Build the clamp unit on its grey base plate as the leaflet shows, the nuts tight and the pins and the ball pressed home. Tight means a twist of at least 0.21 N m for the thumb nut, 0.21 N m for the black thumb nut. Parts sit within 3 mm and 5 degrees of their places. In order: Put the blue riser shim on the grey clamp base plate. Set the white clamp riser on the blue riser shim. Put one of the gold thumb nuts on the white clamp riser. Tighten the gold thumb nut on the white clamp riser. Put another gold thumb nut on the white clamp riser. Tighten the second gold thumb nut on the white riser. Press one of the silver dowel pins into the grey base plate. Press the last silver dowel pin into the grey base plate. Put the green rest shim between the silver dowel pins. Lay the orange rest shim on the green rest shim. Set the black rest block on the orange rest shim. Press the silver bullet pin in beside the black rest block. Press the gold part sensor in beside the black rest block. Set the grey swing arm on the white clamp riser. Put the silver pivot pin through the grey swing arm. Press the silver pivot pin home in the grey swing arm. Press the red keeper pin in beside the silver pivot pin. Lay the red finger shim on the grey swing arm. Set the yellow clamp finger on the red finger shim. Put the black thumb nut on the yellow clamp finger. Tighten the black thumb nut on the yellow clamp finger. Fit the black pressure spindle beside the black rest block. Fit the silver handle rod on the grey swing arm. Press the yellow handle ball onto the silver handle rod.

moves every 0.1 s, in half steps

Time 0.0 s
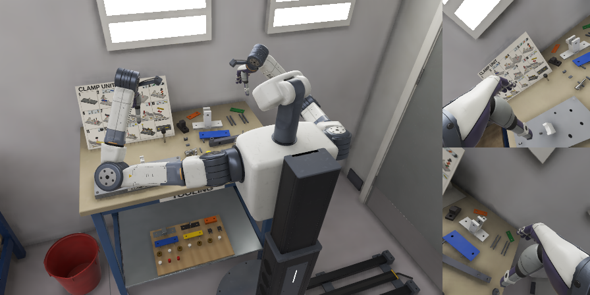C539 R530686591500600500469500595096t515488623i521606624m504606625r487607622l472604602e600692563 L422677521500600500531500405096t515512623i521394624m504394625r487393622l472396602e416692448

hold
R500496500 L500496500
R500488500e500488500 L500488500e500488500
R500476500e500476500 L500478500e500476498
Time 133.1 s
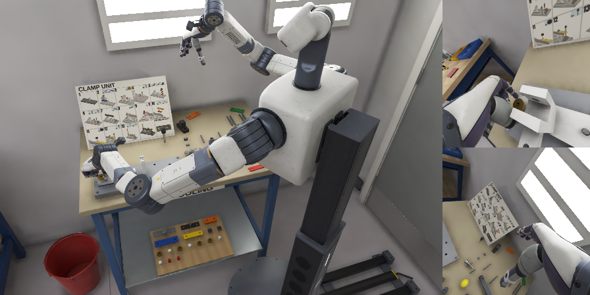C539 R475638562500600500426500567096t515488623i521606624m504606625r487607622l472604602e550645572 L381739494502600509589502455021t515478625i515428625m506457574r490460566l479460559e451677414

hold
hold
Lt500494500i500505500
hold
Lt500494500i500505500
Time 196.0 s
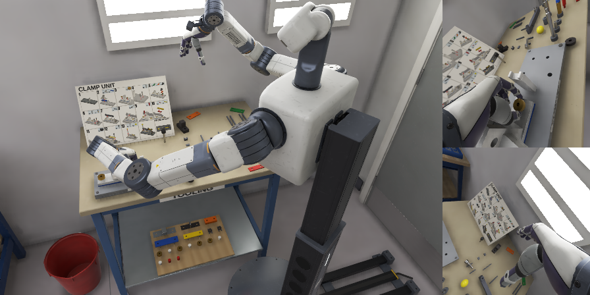C539 R475638562500600500426500567096t515488623i521606624m504606625r487607622l472604602e550645572 L410739504501600501456502410009t505471624i526438626m507456569r490458562l478460556e448673426

Lt502482497
Lt496497500i503503500
Lt495501500i504500500
Lt496502500i503498500
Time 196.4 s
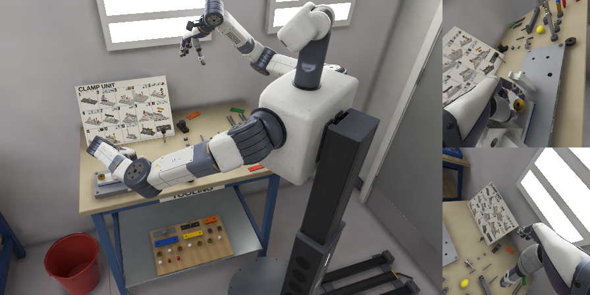C539 R475638562500600500426500567096t515488623i521606624m504606625r487607622l472604602e550645572 L410739504502600501456502410005t498468624i532441626m507456569r490458562l478460556e448673426

Lt501505500i498495500
Lt509508500i491492500
Lt515508500i485492500
Lt516506500i486495500
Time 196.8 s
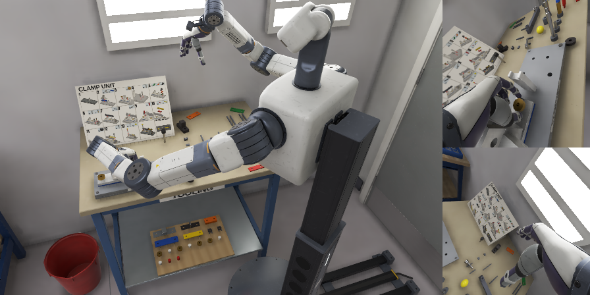C539 R475638562500600500426500567096t515488623i521606624m504606625r487607622l472604602e550645572 L410739504502600501456502410016t507475625i523433626m507456569r490458562l478460556e448673426

Lt510499499i492502499
Lt505491498i498510498
Lt501485497i501515497
Lt498485497i502515497
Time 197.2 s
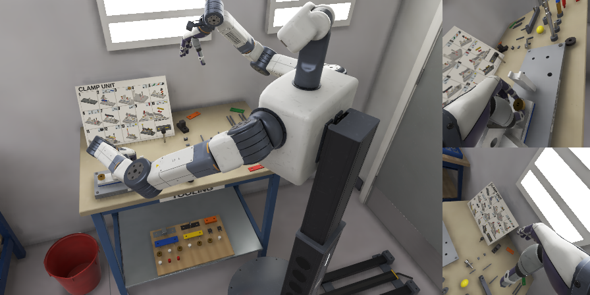C539 R475638562500600500426500567096t515488623i521606624m504606625r487607622l472604602e550645572 L410739504502600501456502410014t516474624i515435625m507456569r490458562l478460556e448673426

hold
Lt497486497i503514496
Lt497485497i504514496
Lt496484497i505515495
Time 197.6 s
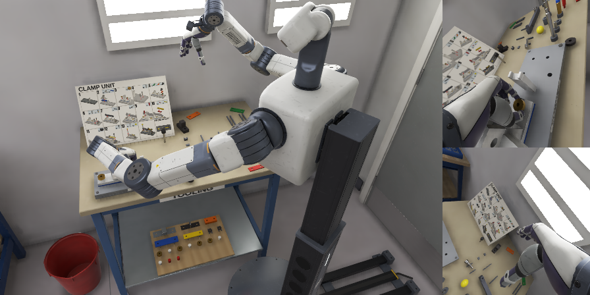C539 R476638562500600500426500567096t515488623i521606624m504606625r487607622l472604602e550645572 L410739504502600501456502410013t513474624i517436626m507456569r490458562l478460556e448673426

Lt496483497i505515495
Lt497482497i503516495
Lt499481497i501516495
Li499516496
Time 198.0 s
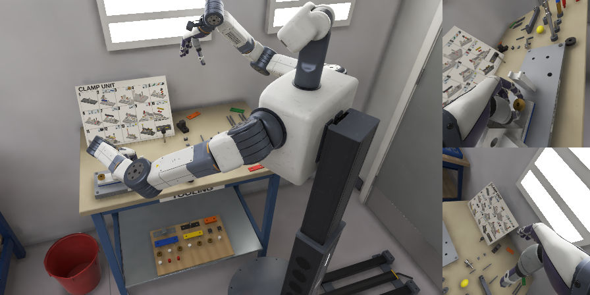C539 R475638562500600500426500567096t515488623i521606624m504606625r487607622l472604602e550645572 L410739504501600501456502410007t503469624i527439626m507456569r490458562l478460556e448673426

Lt496496500i503504500
Lt496499500i504501500
Lt495501500i504499500
Lt499503500i501497500
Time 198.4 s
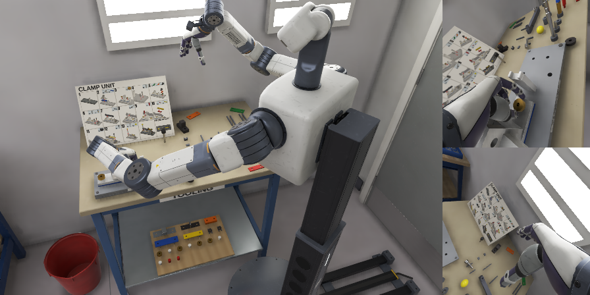C539 R475638562500600500426500567096t515488623i521606624m504606625r487607622l472604602e550645572 L410739504502600501456502410006t498469624i532440626m507456569r490458562l478460556e448673426

Lt506507500i495493500
Lt513509500i487492500
Lt517507500i484494500
Lt513502499i489499499
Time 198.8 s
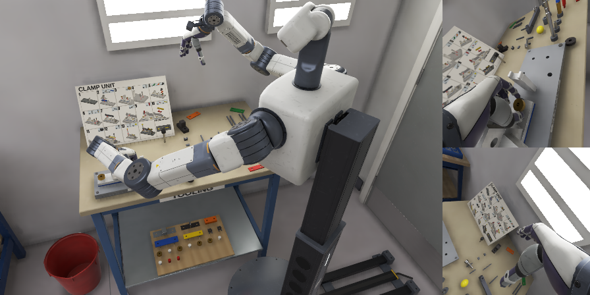C539 R475638562500600500426500567096t515488623i521606624m504606625r487607622l472604602e550645572 L410739504502600501456502410019t513477625i517431626m507456569r490458562l478460556e448673426

Lt507494499i496506499
Lt502487497i500513497
Lt501485497i502515497
Lt497486497
